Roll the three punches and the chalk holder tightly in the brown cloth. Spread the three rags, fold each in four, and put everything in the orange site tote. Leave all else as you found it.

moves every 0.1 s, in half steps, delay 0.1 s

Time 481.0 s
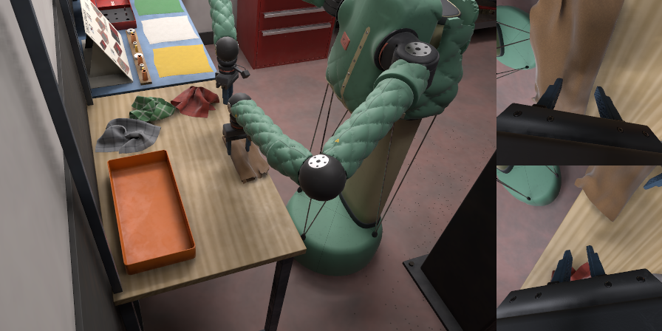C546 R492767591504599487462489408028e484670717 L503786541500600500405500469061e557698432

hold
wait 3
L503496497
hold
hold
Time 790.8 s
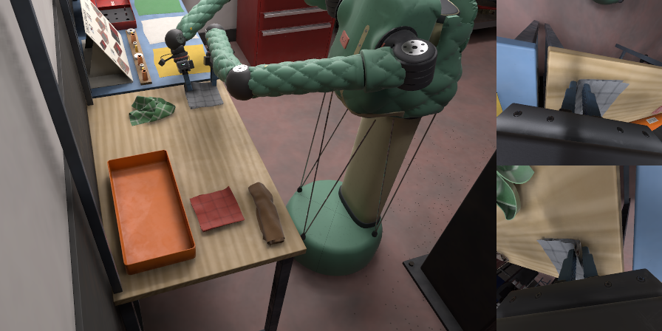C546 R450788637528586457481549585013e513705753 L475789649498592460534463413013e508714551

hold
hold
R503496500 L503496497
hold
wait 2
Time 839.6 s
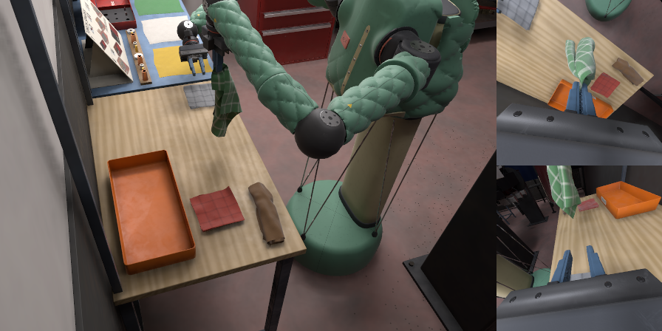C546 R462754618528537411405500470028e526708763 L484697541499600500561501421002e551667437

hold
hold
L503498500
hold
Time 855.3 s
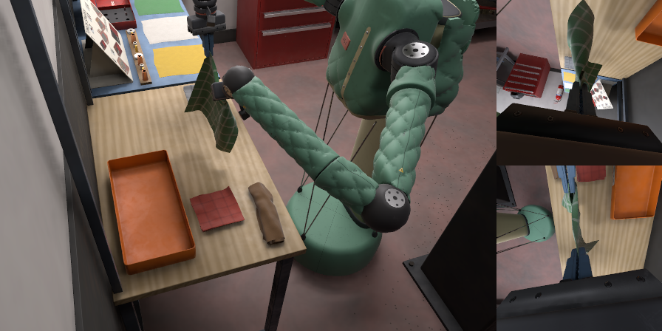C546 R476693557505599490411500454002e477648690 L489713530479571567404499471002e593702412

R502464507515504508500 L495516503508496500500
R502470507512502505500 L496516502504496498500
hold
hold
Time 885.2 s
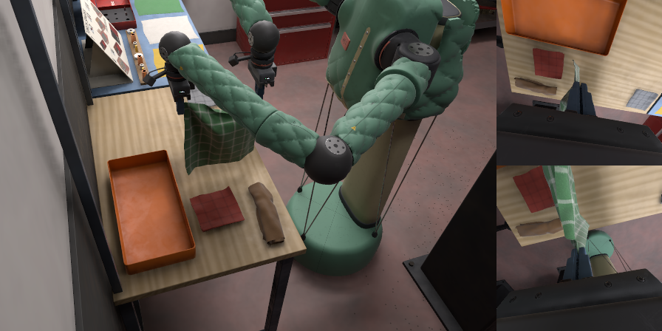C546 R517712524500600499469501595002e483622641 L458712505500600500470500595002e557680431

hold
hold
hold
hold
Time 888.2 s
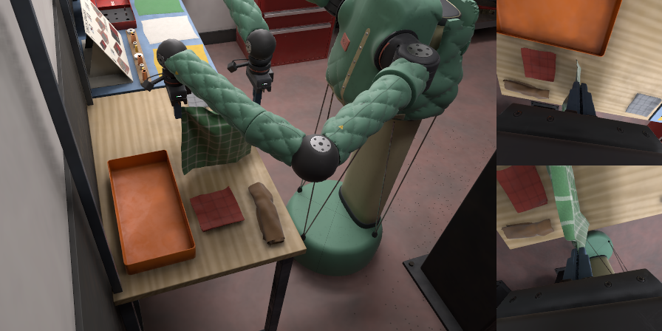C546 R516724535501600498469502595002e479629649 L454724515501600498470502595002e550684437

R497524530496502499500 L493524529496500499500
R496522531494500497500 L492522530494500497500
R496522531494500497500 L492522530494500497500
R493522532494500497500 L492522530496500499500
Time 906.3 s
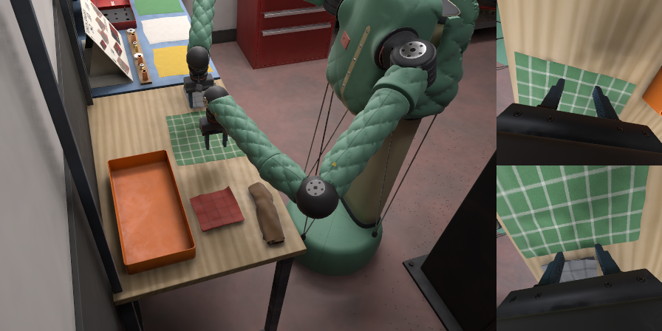C546 R463778599500600500405500469054e481667711 L483779538499600499404499470054e559725438

R503532503500504500500 L501530499501504499500
R504532504500504500500 L504532498
R506532503500504500500 L506532500500502500500
R506528503500504500500 L504528498500502500500
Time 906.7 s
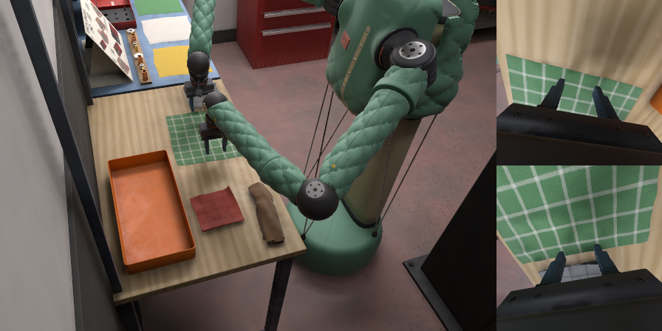C546 R464785600500600500404500472054e480671711 L483785538500600500404500472054e560727438

R506520503 L503520500
R504510501e494510486 L503512500500502500500
R503502500e494500486
Re495506490
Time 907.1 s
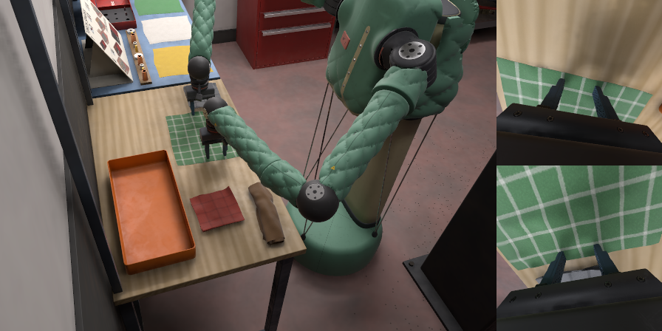C546 R464790601500600500404500473054e480673710 L483790538501600500404500473054e560730439

hold
hold
L501496499
hold
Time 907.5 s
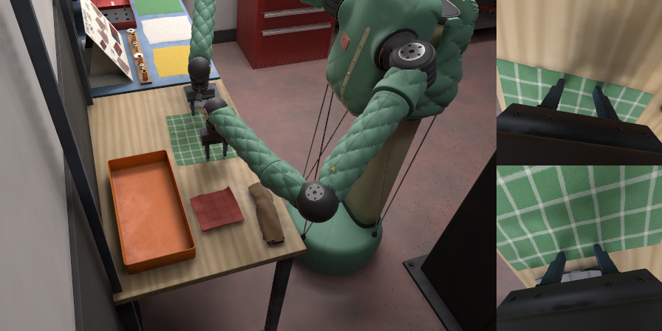C546 R464790601500600500404500473054e480673710 L483790538500600500404500474054e560730439

hold
R503504500 L503504500
R503508500 L503508500
R501508499 L501508499
R501504499 L501504499
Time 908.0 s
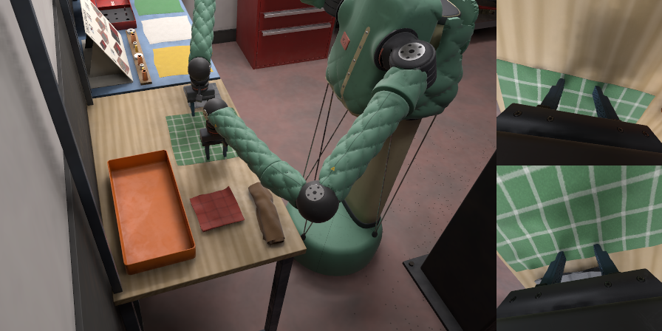C546 R464791601500600500404500473054e480674710 L483791538500600500404500474054e560731439

R501502499
hold
hold
R503502500500500500490 L501502499500500500490
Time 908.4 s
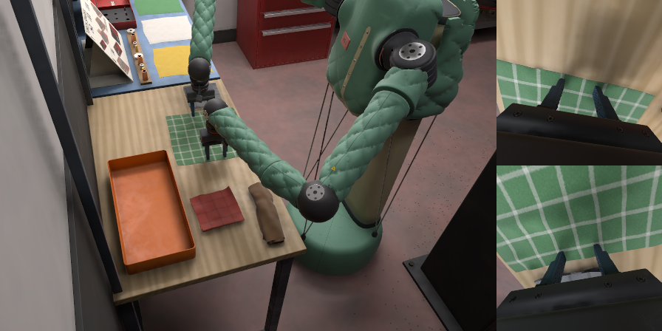C546 R464791601500600500404500473054e480674710 L483791538500600500404500474053e560731439

R503500500500500500490 L501502499500500500490
R501500499500500500490 L503502500500500500490
R501500499500500500495 L504502498500500500495
R503500500
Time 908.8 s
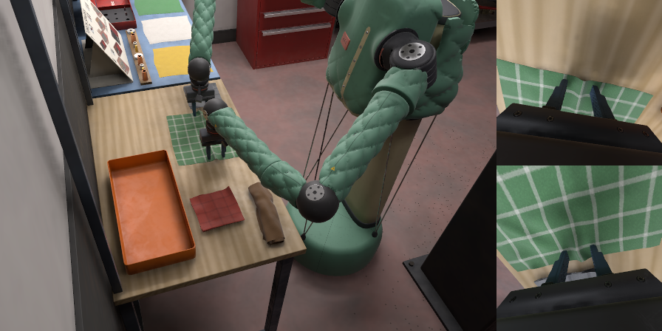C546 R464791600500600500404500474039e480674710 L483791538500600499404500474044e560731439

hold
L503500500
hold
L503502500
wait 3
R503500500500500500490 L503502500501500499490
R503500500500500500490 L503502500501500499490
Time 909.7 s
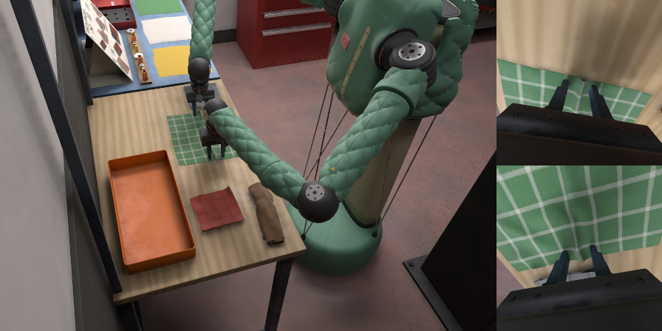C546 R464791600500600500404500474039e480674710 L483791538500600499404500474039e560731439

R503502500500500500490 L503502500501500501490
L503502500500500500496
R503500500 L504502498500500500500
hold
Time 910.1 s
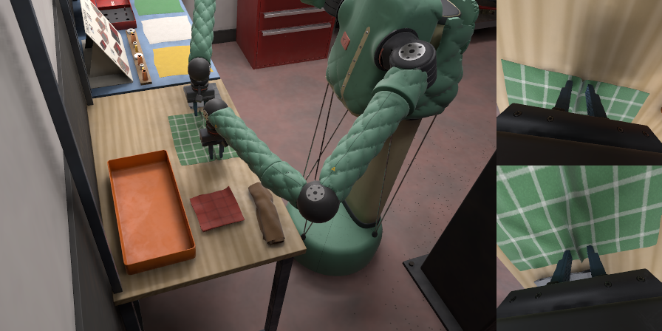C546 R464791600500600500404500474029e480674710 L483791538500600500404500474026e560731439

hold
hold
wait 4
R503502500500500500490 L503502500500500500490
R503500500500500500490 L503502500500500500490
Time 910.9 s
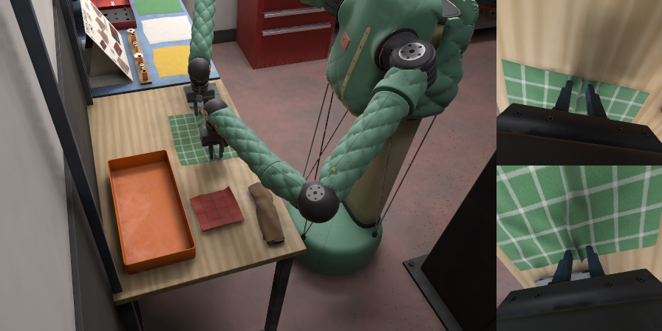C546 R464791600500600500404500474026e480674710 L483791538500600500404500474026e561731439

R503500500500500500490 L503502500500500500490
L504502498500500500496
R503502500500500500497
hold
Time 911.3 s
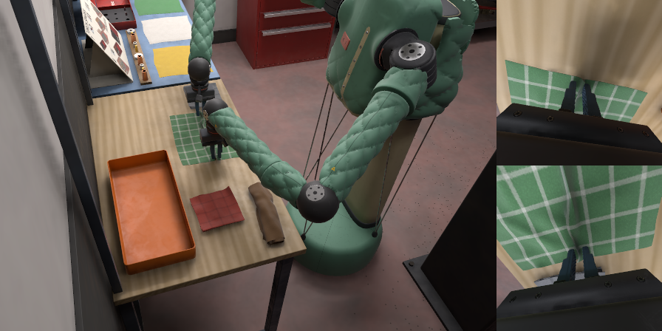C546 R464791600500600500404500474014e480674710 L483791538500600500404500474013e561731439

R503500500 L501502499
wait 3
R503500500500500500494 L503502500500500500493
R503500500500500500494 L503502500500500500493
R503500500500500500494 L503502497500500500493
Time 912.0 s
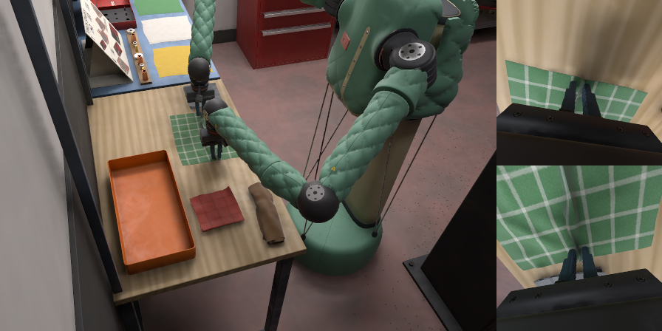C546 R464791600500600500404500474012e480674710 L483791538500600500404500474013e560731439

hold
R503502500
L503502500
hold
R503500500
hold
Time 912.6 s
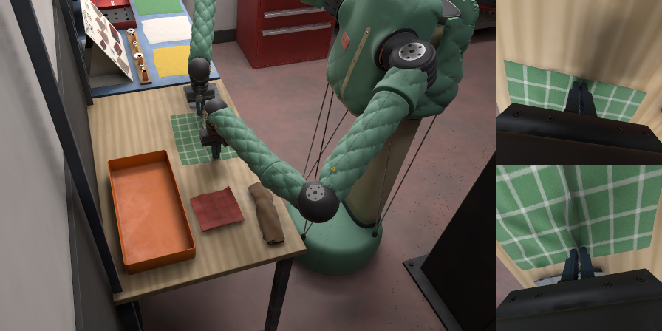C546 R464791600500600500404500474006e480674710 L483791538500600500404500474004e560731439

hold
R501502501500500500490
hold
R503500500
hold
L503504500
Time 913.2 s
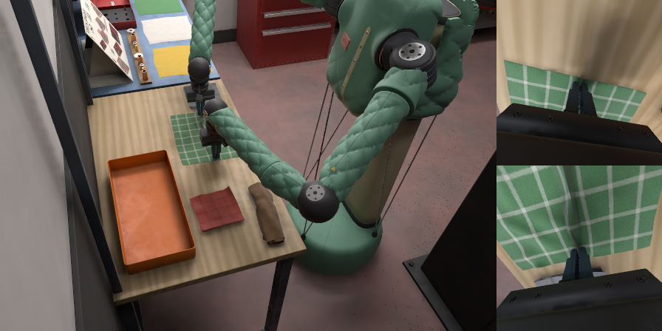C546 R464791600500600500404500474003e480674710 L483791538500600500404500474004e560731439

hold
L503502500
hold
hold
R501500501
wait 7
R503502500
hold
hold
R501500501
hold
hold
R503502500
hold
hold
hold
R501500501
hold
hold
R503502500
hold
R503500500
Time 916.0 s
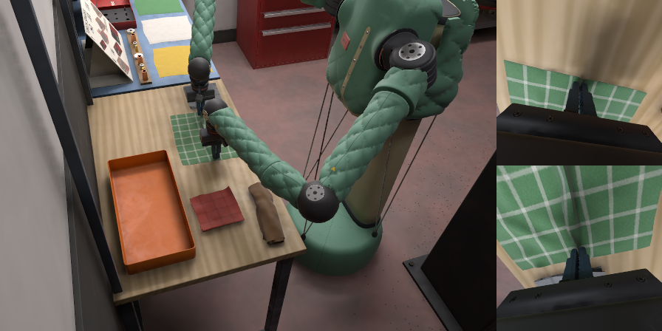C546 R464791600500600500404500474003e480674710 L483791538500600500404500474004e560731439

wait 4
R501502501
hold
hold
R503500500
hold
hold
hold
R501496501 L503498500
R501492501 L503492500
R503482500 L503482500500500500495
R503474500 L503472497
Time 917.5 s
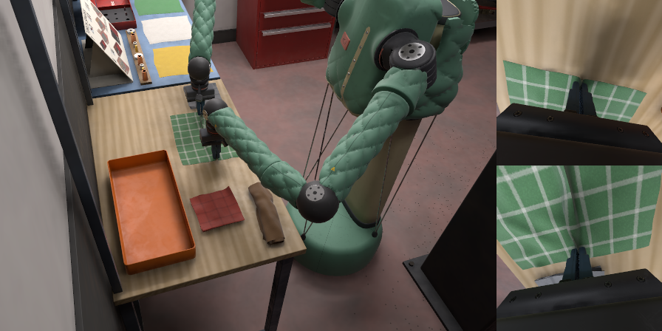C546 R464790600500600500404500474003e480674710 L483791538500600500404500474003e560731439

R501468499 L503466497
R501466499 L503466497
R500464497501500501500 L500464497
R500464497e497484489 L500464497
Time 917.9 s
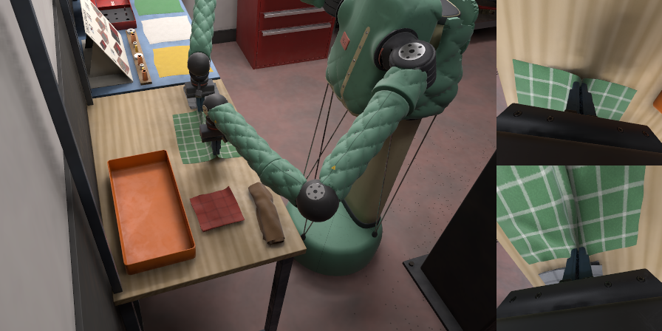C546 R464785600500600500404500474002e481672712 L483785538500600500404500474002e560728438

R498464496 L498464496501498501500
R498464496 L500464494
R498462496500498500500 L498462493
R498460493 L498462493
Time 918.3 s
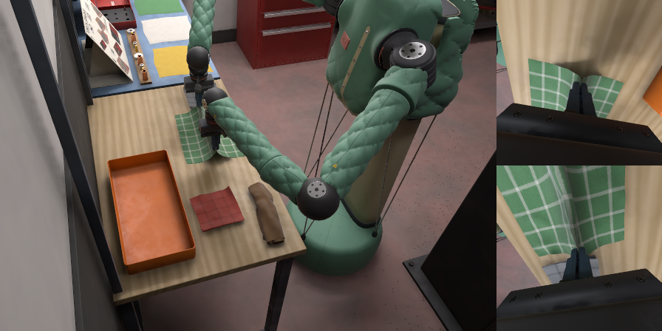C546 R463778600500600500404500474002e482668713 L482778537500600500404500473002e560725437

R497462492 L498462493500498500500
R497464492 L498464493
R494464492500498500500 L497464492
R495466490e495484485 L495466490500498500500
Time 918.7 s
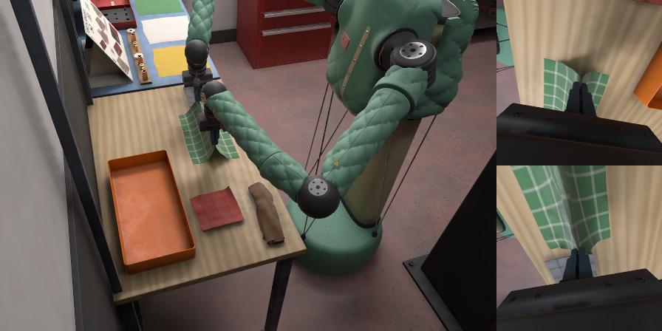C546 R462771599500600500404500473002e482665713 L481771536500600500404500472002e559722436

R495468490 L495468490
R494470489 L494470489
R492472490500498500500 L494474489
R490474491 L492476488500498500500
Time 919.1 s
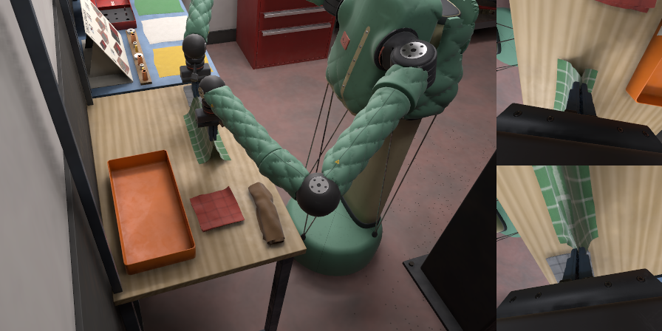C546 R460764597500600500404500472002e482661712 L480764534500600500404500471002e559719436

R487476488 L489476488
R485478487 L488476486e490482502
R484476485 L485478484e490482502
R482478484501498501500 L483478482e492488503
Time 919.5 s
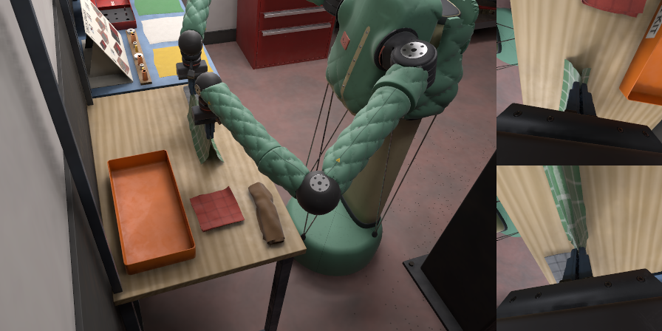C546 R457760594500600500404500471002e482659711 L477760532500600500404500470002e558716435

R481480483 L481480483e492496506
R479480481 L476480481500498500500
R476480481 L476482481
R472482480 L475482480
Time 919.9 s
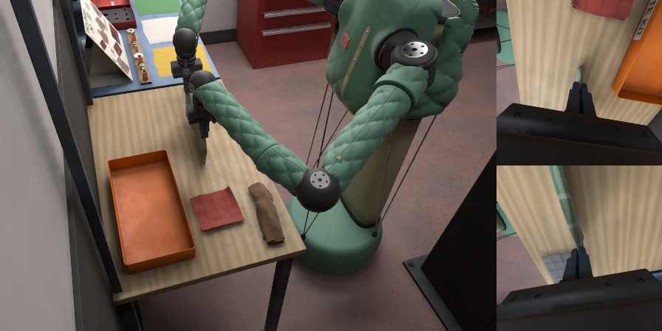C546 R453756591500600500404500470002e481658707 L473756528500600500405500470002e557713435

R475484480500498500500 L476484481
R476486481 L478486483
R482490487 L482490487
R490492491 L490492491
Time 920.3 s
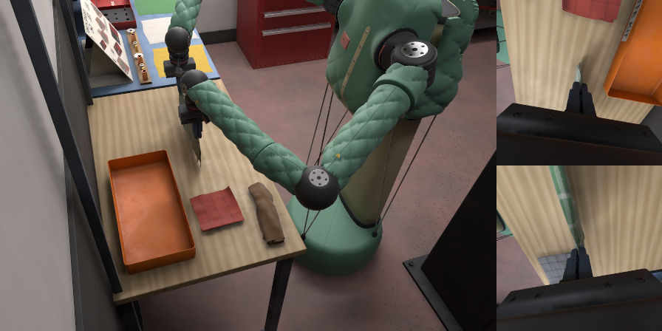C546 R447753587500600500405500470002e479657703 L467754524500600500405501470002e556712435

R498496496
L501496499
hold
hold
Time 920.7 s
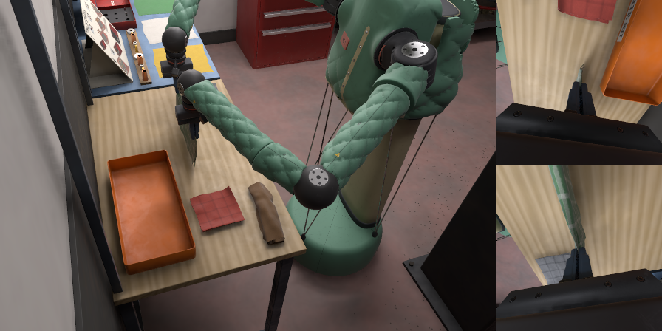C546 R445753586500600500405500470002e479657702 L465753523500600500405500470002e556711435

hold
hold
hold
hold
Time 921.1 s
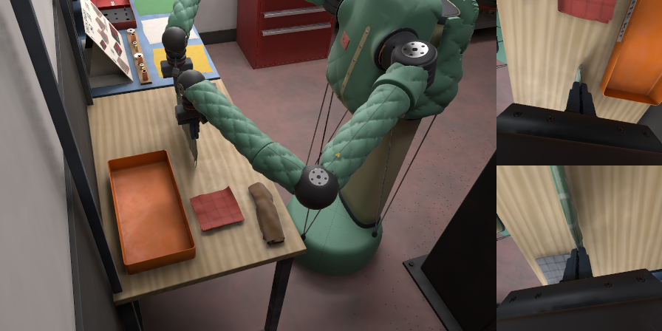C546 R445753586500600500405500470002e479657702 L465753523500600500405500470002e556711435

hold
hold
hold
hold
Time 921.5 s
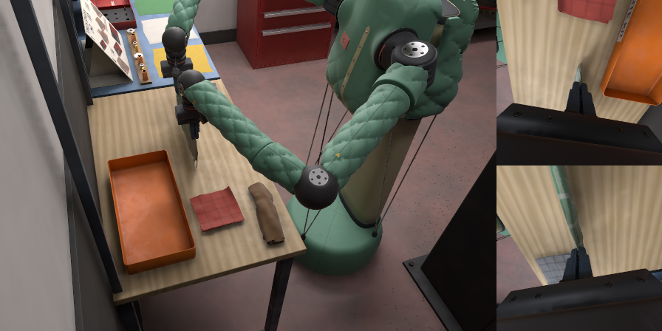C546 R445753586500600500405500470002e479657702 L465753523500600500405500470002e556711435

hold
hold
hold
hold
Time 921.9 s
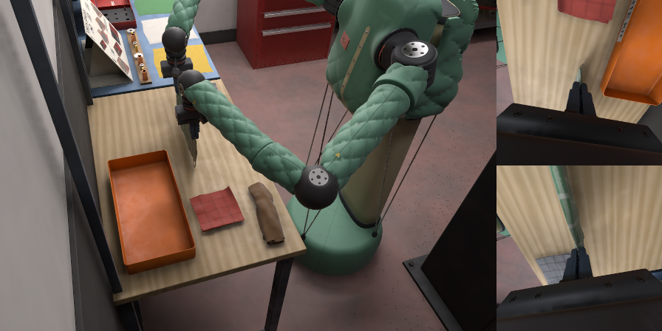C546 R445753586500600500405500470002e479657702 L465753523500600500405500470002e556711435

hold
hold
hold
hold
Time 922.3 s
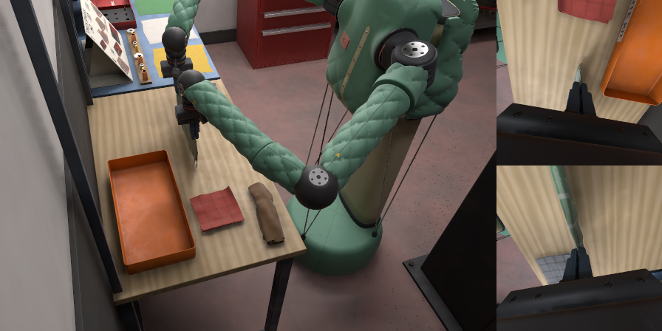C546 R445753586500600500405500470002e479657702 L465753523500600500405500470002e556711435

hold
hold
hold
R504498501 L504500501
R507502501499500501500 L509502502499498501500
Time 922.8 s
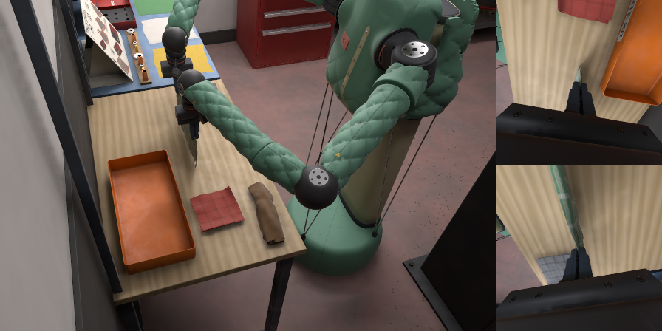C546 R445753586500600500405500470002e479657702 L465753523500600500405500470002e556711435

R513508504 L513506504499498504500
R517512505499500504500 L516510506499500504500
R522514506499500504500e497506495 L520514507499500504500
R523514507499500504500 L523516507497500506500
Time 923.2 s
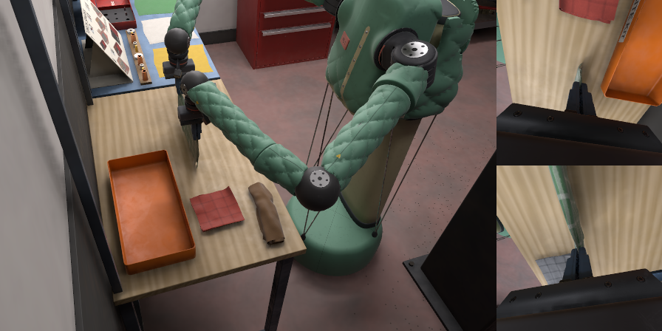C546 R447755586498600500405498470002e479658703 L467755524498600500405498469002e557712435

R523516507497500506500 L524516506497500506500
R524516506497500506500 L524514506497500506500
R523514507497500506500 L522514506497500506500
R523514507497500506500 L523514507499500507500
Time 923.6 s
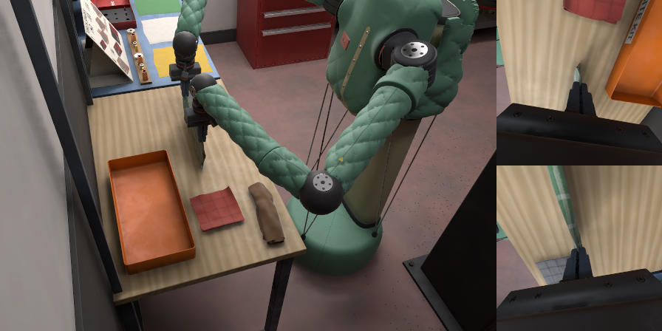C546 R451758588495600498405494470002e480658705 L472758525494600498405494469002e560714433

R524514506497500506500 L523514507499500507500
R524514506499500507500 L526514507497500506500
R524514506499500507500 L524514506497500506500
R523514507497500506500 L524514506499500507500
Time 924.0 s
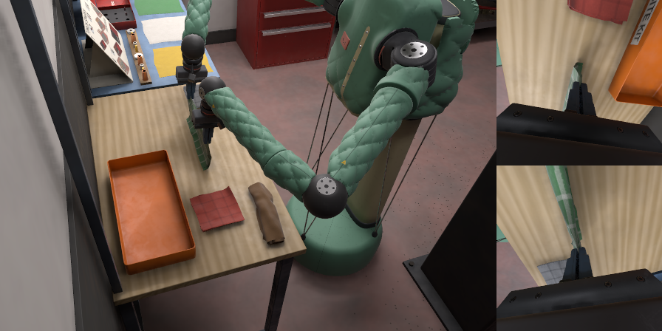C546 R456762589490599497405490470002e480660707 L476762527490599497405489469002e562716432

R523514507497500506500 L523514507499500507500
R523514507499500507500e497506497 L523514507497500506500e506508500
R523514507499500507500 L522516506497500506500e504504498
R523514504498500509500 L523516507499500507500e507510498
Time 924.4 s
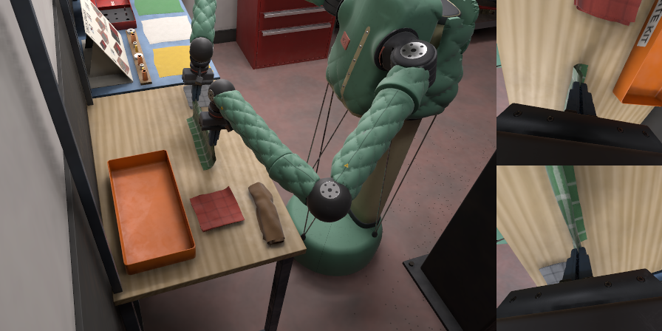C546 R460766591486599495406485470002e481661709 L480765528485599495406484470002e565718431

R522516506496500507500 L522516506499500507500
R522516506497500506500 L522516506499500507500
R522516506499500507500 L522516506496500507500
R522518506499500507500 L522516506496500507500
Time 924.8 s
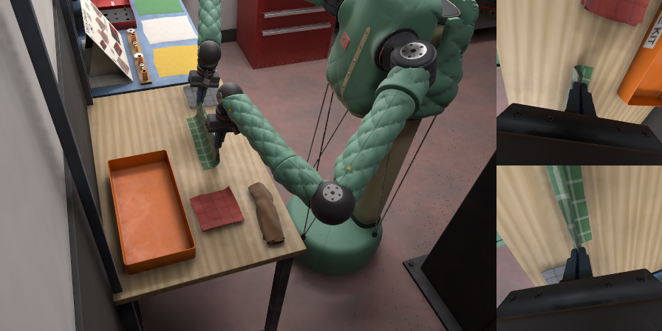C546 R464769592481598493407480471002e481663711 L485769529480598494407480470002e568720429

R523518507498500509500 L523516507498500509500
R523516507498500509500e496512496 L522516506499500507500
R522514506498500509500 L522516506499500507500
R522516506499500507500 L522516506498500509500
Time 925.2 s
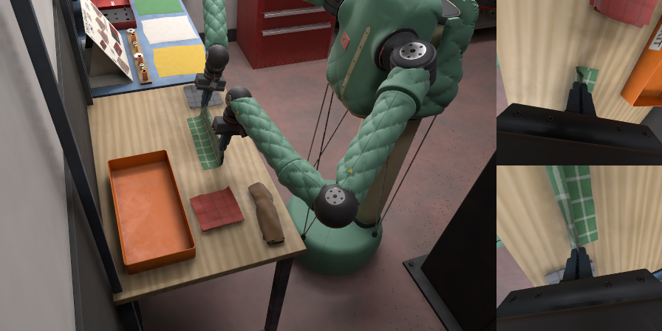C546 R469773593475597492408474471002e481666712 L489773531475597492408474470002e570722429

R523518507497500506500 L523518507496500507500
R522516506496500507500 L523516507497500506500
R523516507498500509500 L522516506499500507500
R523516507498500509500 L522516506498500509500
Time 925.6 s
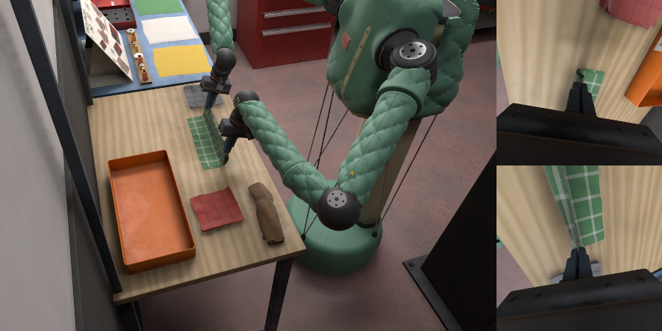C546 R473777595471595490409469471002e482669713 L493777532471595491410469471002e572725428

R522514506499500507500 L522514506496500507500
R523516507499500507500 L523516507496500507500
R523516507498500509500e495514493 L523516507498500509500
R523514507496500507500e498518496 L523514507498500509500
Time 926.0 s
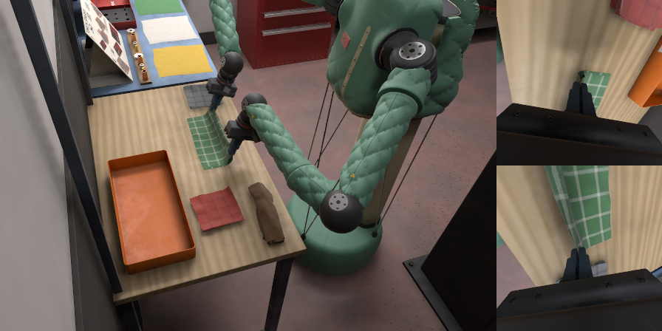C546 R477781596466593489411464472002e481673713 L497781533465593489411464471002e575728428

R524512506498500509500 L524512506498500509500
R524514506498500509500 L526514507498500509500
R524512506496498510500 L523512507498500509500
R526512507496500510500e502542510 L523512507496500510500e503508503
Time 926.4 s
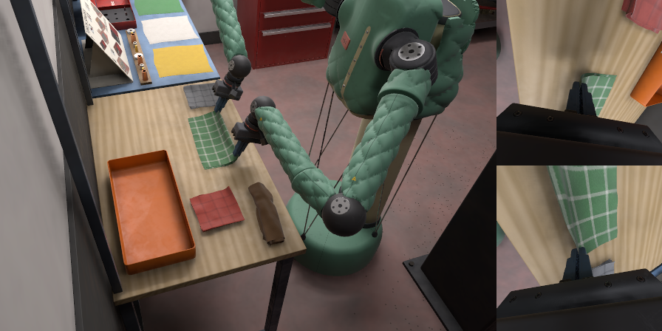C546 R481784597460591487413458473002e481676714 L502784535460591487414458472002e577731428

R523510507496500510500e505550512 L523510507496500510500e506512503
R523510507496500510500e505548512 L523510507496500510500e509516502
R523508507496500510500e505536507 L525510509498500509500
R522508506498500509500e501528501 L523508507498500509500
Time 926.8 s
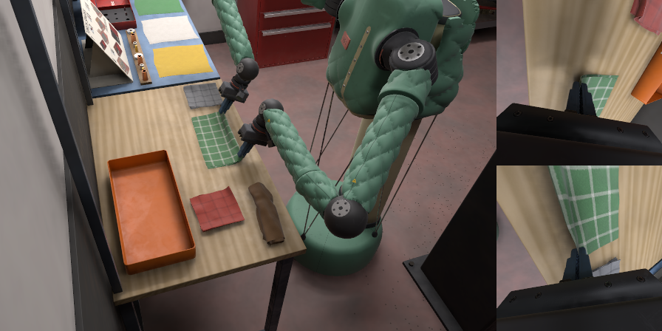C546 R486787599454588485417452473002e483685717 L506787536454587485417451473002e579734428

R517506505499500507500e498516496 L516504503499500507500
R513504504e498510496 L511504502499500504500
L507498501
hold
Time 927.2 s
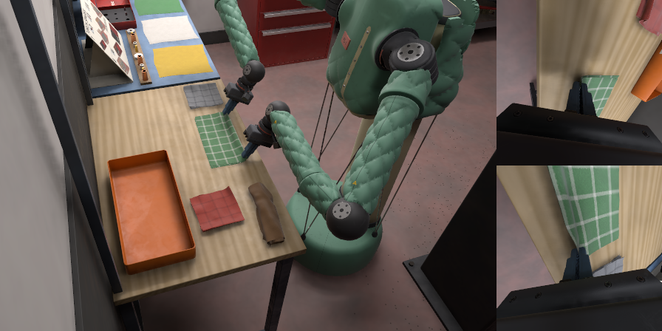C546 R489789600450585484419447474002e483689717 L509788537450585484419447474002e580736428

hold
hold
R503498500499500501510 L503498500500500500510
hold
hold
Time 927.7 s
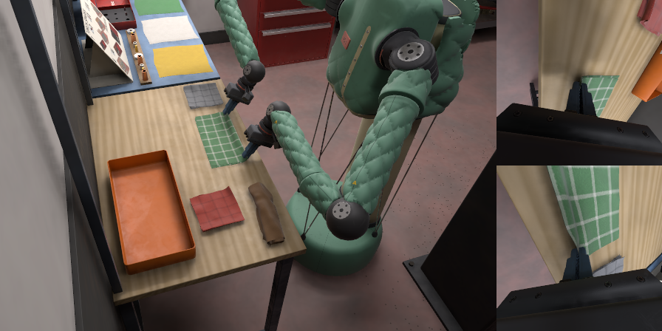C546 R489789600450585484419447474002e483689718 L510789537450585484419447474002e580736429

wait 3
R503496500
R504496501 L504496501
R509494502 L509494502
R514492502 L513492504
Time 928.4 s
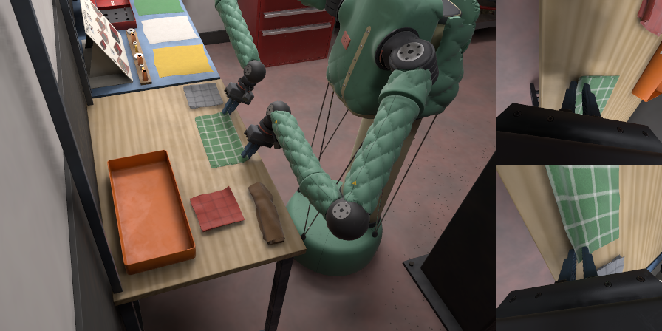C546 R490789600450585483419447475012e483689718 L510789537450585484419447474012e580736429

R519490503 L517492505
R520490505 L520492505
R522492506 L520492505
R519492506501500501500 L519490503499500501500
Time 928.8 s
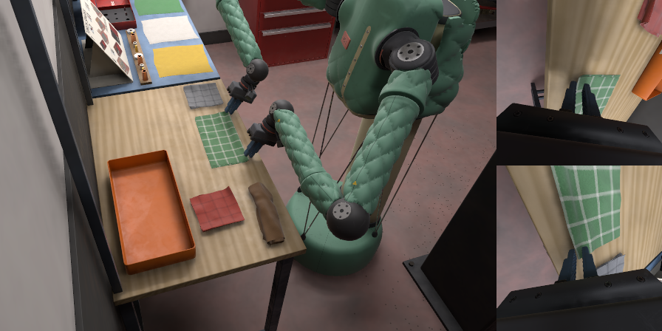C546 R493787601450585483419447475012e484689718 L513788538450585484419447474012e581736428

R514492505 L516492503
R511494502 L511494502
R507496501
hold
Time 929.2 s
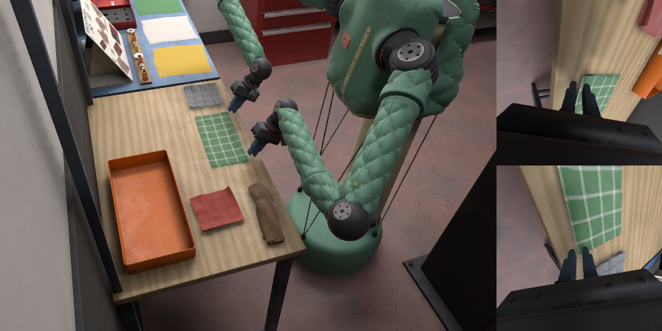C546 R496786602449585484419447474012e484690719 L516786539449585483420447474012e581737429

R503498500
hold
hold
R503492500501496499540 L503492500500504497540
R506488500505492497540 L504486498498508493540
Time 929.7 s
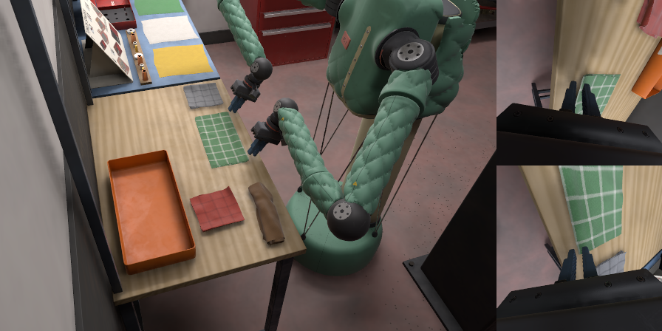C546 R496786602449585484419447474012e484690719 L516786539449585484419447474012e581737429

R507480498510488495540 L503478494497512489540
R508476497511484494540e491460489 L501474493496516486533
R508472497512480492500 L500468492496520483500
R510474495514478491500 L498470493496522480500
